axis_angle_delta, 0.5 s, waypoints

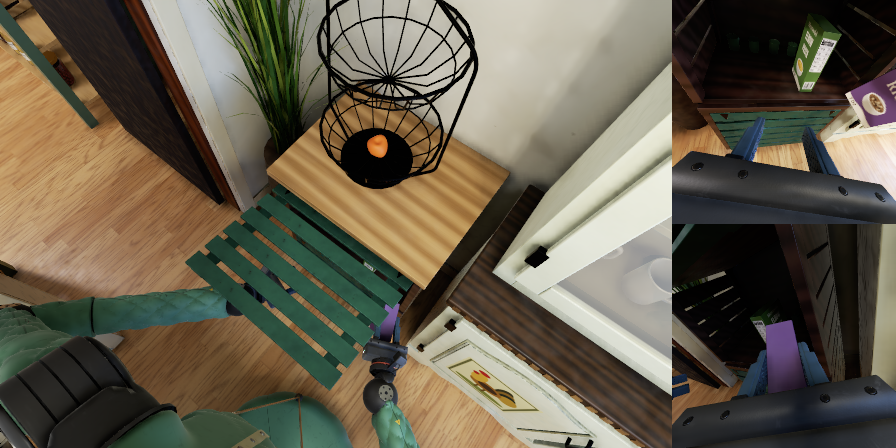R 553 11 588, 85 47 -21, 45 -88 -15, 40. L 491 308 535, 80 -25 -54, -29 -96 0, 53. Camera 278 -24 1731, 33 27 -91, 63 -78 0

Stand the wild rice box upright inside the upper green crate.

right position: 9.8 7.6 -1.3; rotation: -0.37 0.51 -0.78 28.0; gripper: 3.7
left position: 0.0 0.0 0.0; rotation: 0.83 -0.43 -0.36 0.1
